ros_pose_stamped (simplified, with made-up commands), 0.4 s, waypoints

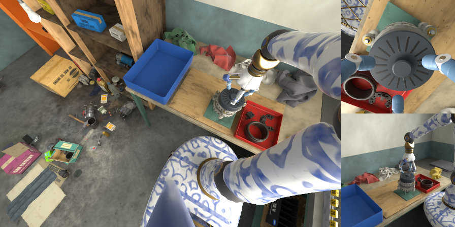R 414 71 206, -1 0 -100, 100 -1 -1, 70, tips 0 -42 144, 38 22 145, -38 22 145. Base. Camera -7 179 711, 35 19 -92, 48 -88 0
pose: {position: {x: 0.4136, y: 0.0710, z: 0.2058}, orientation: {x: -0.710, y: -0.705, z: 0.003, w: 0.002}}
gripper: {position: 0.0703}
thumb: {thumb_x: 0.0000, thumb_y: -0.0417, thumb_z: 0.1443}
index: {index_x: 0.0378, index_y: 0.0219, index_z: 0.1451}
middle: {middle_x: -0.0382, middle_y: 0.0218, middle_z: 0.1454}
base: {forward: 0.0000, left: 0.0000, turn_left: 0.000}

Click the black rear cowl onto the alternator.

pose: {position: {x: 0.3707, y: 0.0623, z: 0.2749}, orientation: {x: -0.710, y: -0.705, z: 0.005, w: 0.003}}
gripper: {position: 0.0735}
thumb: {thumb_x: 0.0000, thumb_y: -0.0437, thumb_z: 0.1465}
index: {index_x: 0.0379, index_y: 0.0221, index_z: 0.1458}
middle: {middle_x: -0.0394, middle_y: 0.0226, middle_z: 0.1469}
base: {forward: 0.0000, left: 0.0001, turn_left: 0.000}
